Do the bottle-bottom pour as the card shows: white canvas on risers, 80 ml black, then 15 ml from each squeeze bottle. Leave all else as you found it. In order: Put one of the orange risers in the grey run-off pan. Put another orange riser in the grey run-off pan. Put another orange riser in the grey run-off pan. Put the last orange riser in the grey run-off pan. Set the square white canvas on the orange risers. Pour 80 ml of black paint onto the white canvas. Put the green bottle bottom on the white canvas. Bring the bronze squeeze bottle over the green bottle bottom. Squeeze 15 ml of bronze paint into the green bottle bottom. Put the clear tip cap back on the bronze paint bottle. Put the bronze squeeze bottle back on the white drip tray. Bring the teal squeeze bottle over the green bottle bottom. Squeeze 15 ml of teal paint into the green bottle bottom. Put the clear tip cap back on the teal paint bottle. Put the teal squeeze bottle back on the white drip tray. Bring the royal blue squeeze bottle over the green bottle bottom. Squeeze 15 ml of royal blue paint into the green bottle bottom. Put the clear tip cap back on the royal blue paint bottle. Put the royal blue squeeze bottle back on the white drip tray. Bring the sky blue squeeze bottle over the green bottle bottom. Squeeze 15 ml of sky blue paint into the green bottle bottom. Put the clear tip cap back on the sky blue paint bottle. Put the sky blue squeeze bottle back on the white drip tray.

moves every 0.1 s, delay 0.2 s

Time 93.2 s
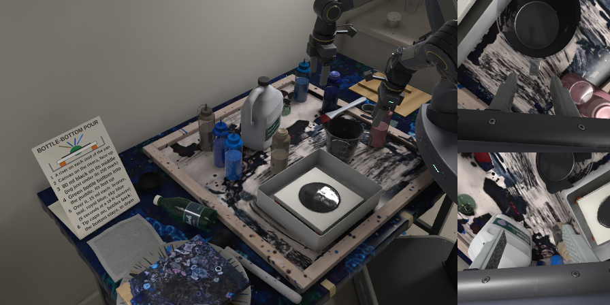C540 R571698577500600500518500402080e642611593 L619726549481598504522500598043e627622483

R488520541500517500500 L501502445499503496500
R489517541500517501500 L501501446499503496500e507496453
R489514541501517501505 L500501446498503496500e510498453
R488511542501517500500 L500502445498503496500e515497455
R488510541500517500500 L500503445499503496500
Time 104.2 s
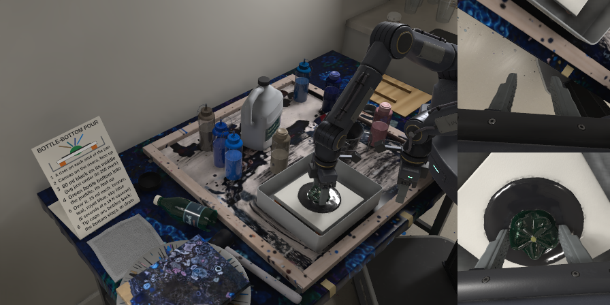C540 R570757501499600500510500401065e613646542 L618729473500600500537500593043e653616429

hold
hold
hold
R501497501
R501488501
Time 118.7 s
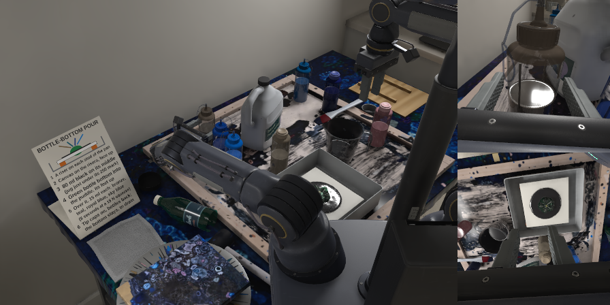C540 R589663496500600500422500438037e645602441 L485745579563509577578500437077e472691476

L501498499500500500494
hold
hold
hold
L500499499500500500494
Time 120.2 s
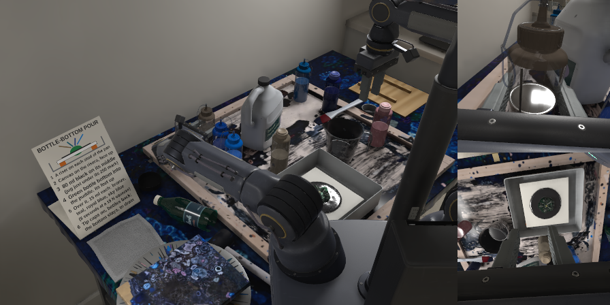C540 R589663496500600500422500438037e645602441 L485745579563509577578500437054e472691476

L501465499
L501458499
L501455499
L501456499501500500500
L501456499
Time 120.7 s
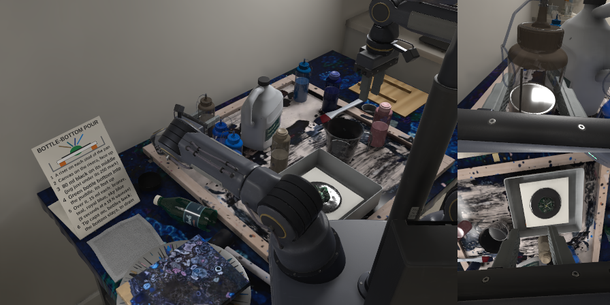C540 R589663496500600500422500438037e645602441 L485730579563509577578499437054e469676474

L501456499
L501456499
L501456499
L501457499
L502456499
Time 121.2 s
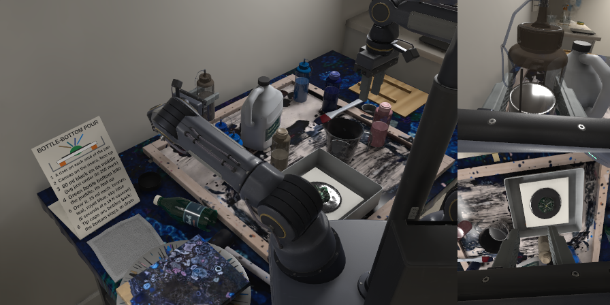C540 R589663496500600500422500438037e645602441 L485705579563509577578500437054e469659470

L502455499
L501458499
L501473499
hold
hold
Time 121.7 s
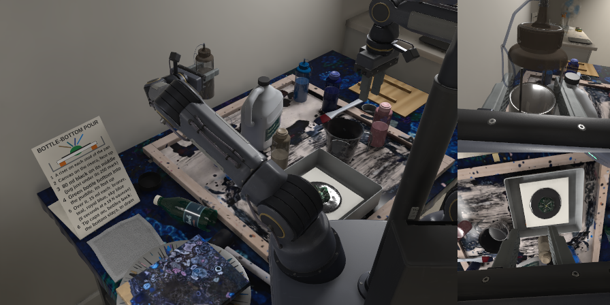C540 R589663496500600500422500438037e645602441 L485685579563509577578500437054e472647466

hold
L519498484500503500500
L537498470500507500500
L546497463500509500500
L544499464500510501500
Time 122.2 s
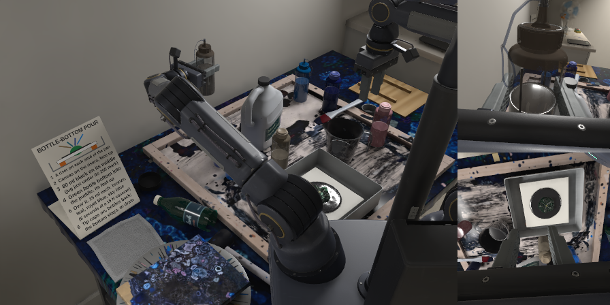C540 R588663496501600500422500438037e645602441 L490685575565509575576500435054e472642463

L544499465500510501500
L544499465500510500500
L546499463500510500500
L544499465500510500500
L543499465500510500500
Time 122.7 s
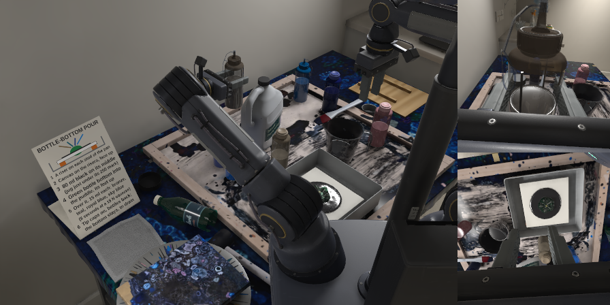C540 R589663496500600500422500438037e645602441 L514685556577509563563500423054e474633455

L543498465500510500500
L545498463500510500500
L544499464500509500500
L545499464501510500500
L544499464500510500500
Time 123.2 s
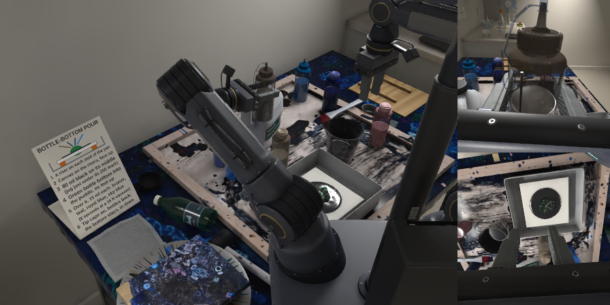C540 R589663496500600500422500438037e645602441 L537685538587509549549500413054e478626451

L543499465500509500500
L544499464500509500500
L544499464500510500500
L541499465500509500500
L540503466500509500500
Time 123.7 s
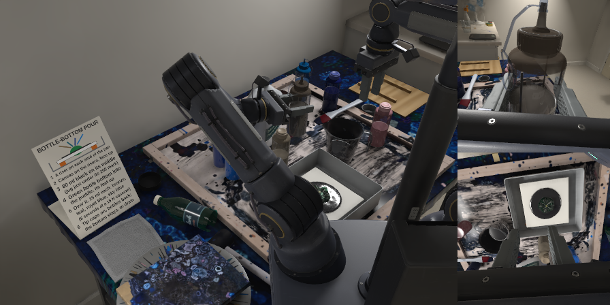C540 R589663496500600500422500438037e645602441 L560685519594509533533500406054e481623451

R499502499 L537510468500508501500
R489513503 L526522478500506500500
R479525507500499500500 L514534488500504500500
R473531510 L504541496
R474531510 L501541498
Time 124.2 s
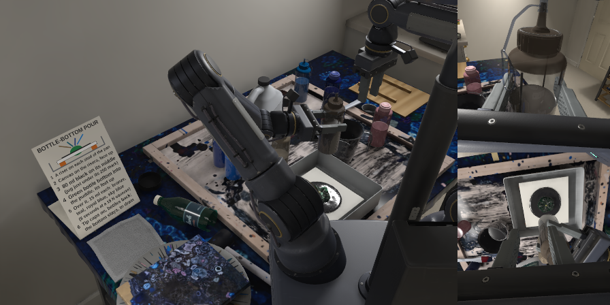C540 R586667497500600500422500438037e642603445 L578692504598509520520500402054e481630461

R478531507 L500541498
R483533505501499501500 L500541498
R490534503 L500541499
R496531501 L500538499
R499518499 L501522498
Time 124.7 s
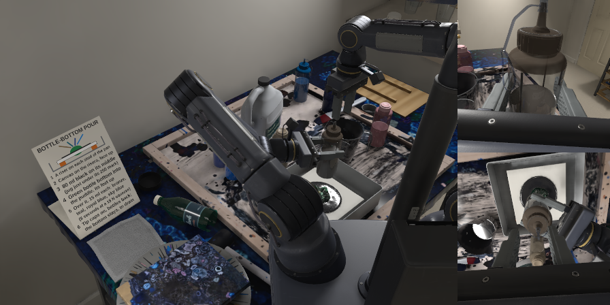C540 R573687502500600500423500436037e633607455 L579717503598508519519500402054e476651473

L501506498
hold
L501499499
R501501499
R500512499
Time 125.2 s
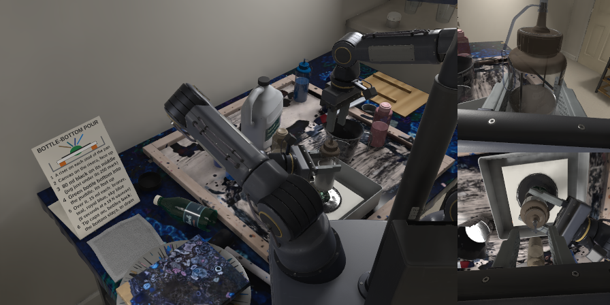C540 R573691502500600500423500436037e632607456 L579723503598509519519500402054e476657476

R499523499
R499523499
R500517499
R501508499
hold
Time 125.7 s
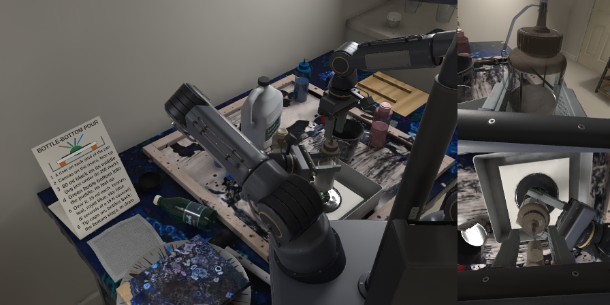C540 R572700502500600500423500436037e630609459 L579723503598509519519500402054e476657476

hold
R501499498500500500463
hold
hold
R501499499
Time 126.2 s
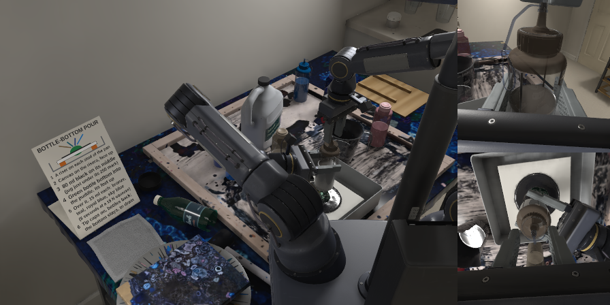C540 R572701502500600500423500436035e629609459 L579723503598509519519500402054e476657476

hold
hold
hold
hold
R501497499
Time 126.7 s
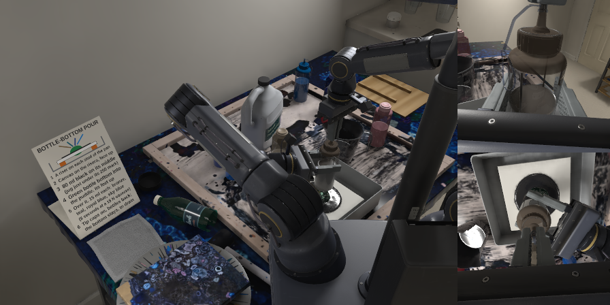C540 R572701502500600500423500436006e629609459 L579723503598509519519500402054e476657476

R501493499
R501482499
R500469499
R501460499
R501455499
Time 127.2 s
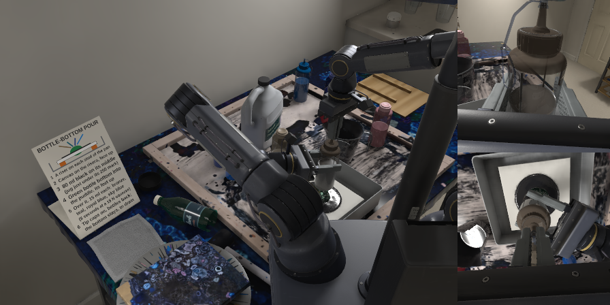C540 R572696502500600500423500436006e631608457 L579723503598509519519500402054e476657476

R501454498
R501455499
R501473499
R501490499
hold
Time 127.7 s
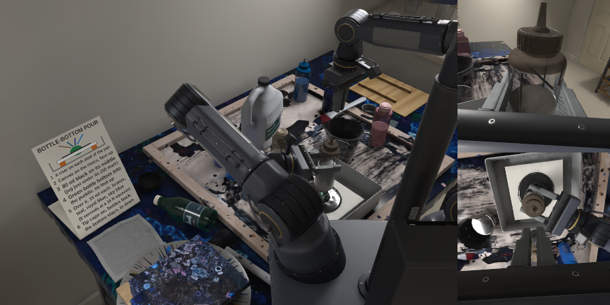C540 R572673502500600500423500436006e633605452 L579723503598509519519500402054e476657476

hold
hold
hold
hold
hold
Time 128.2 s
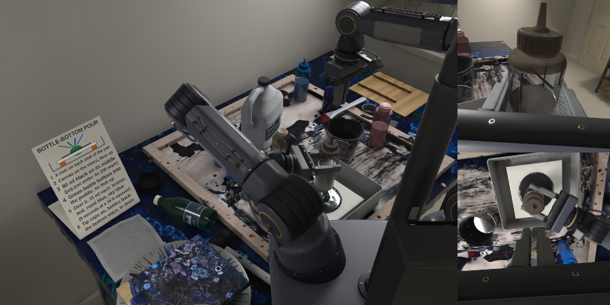C540 R572672502500600500423500436006e633605452 L579723503598509519519500402054e476657476

R501500498 L501497499501500495508
L501496499506500492500
L500498500523500498500
L500499499541500506500
L501498498549501509500
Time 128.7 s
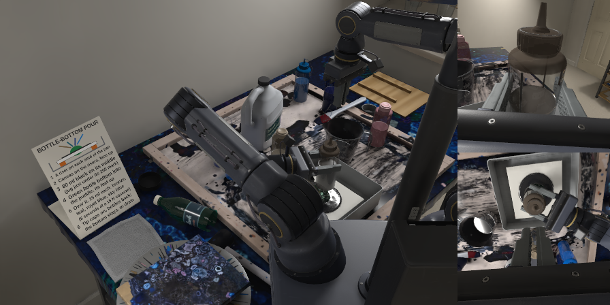C540 R572673502500600500423500436006e633605452 L579723503598501519519506402054e473663476

L501498498551501510500
L501499499552500511508
L501499499552500511500
L501499499551501510500
L501499499552501510500
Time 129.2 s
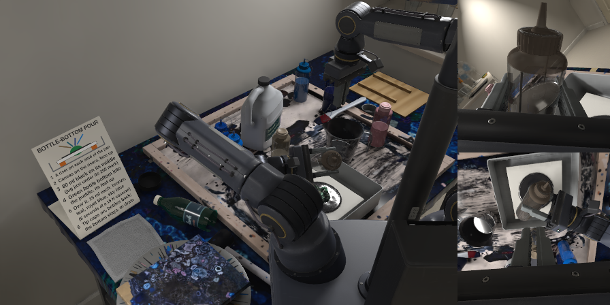C540 R572673502500600500423500436006e633605452 L579723503598500520511584447055e467670471

L501500499552500511500
L501499499552499511508
L501499499552500510500
L500499499551500510500
L500499499550500510500
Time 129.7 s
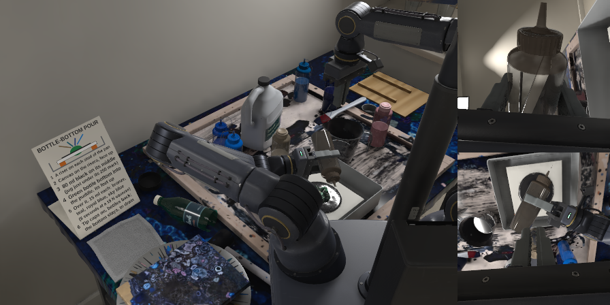C540 R572673502500600500423500436006e633605452 L579723503598500519492591540055e461681464

L501499498551500511500
L501499499551500511500
L501499499547500509500
L501499499529500505500
L501499499511500502500
